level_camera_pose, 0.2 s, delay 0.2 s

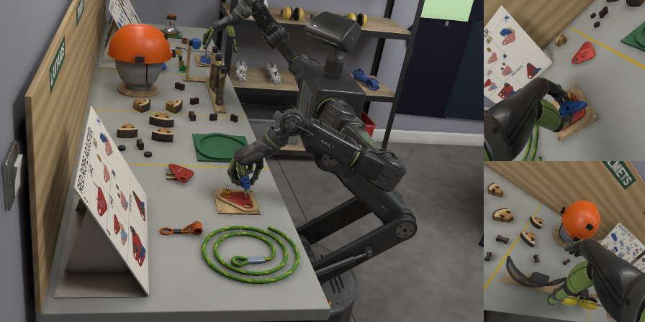R -13 578 2159, 0 100 -1, -100 0 1, 96, tips 15 -12 123, 21 106 124, 4 106 125, -13 107 122, -28 104 102. L 99 746 1401, 0 100 1, 99 0 10, 24, tips 15 -26 124, 24 -65 125, 6 -64 125, -10 -43 56, -22 -42 51. Base. Camera 1659, 5 44 90, 99 -12 0
R497645790500600499400500501096t500500500i500500500m500500500r500500500l500500500 L525687600500600501599500510024t500500500i500500500m500500500r500500500l500500500 B500500500

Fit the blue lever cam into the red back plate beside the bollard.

L525689600500600501599500510009t502483495i499510497m500507497r500501500l501500500
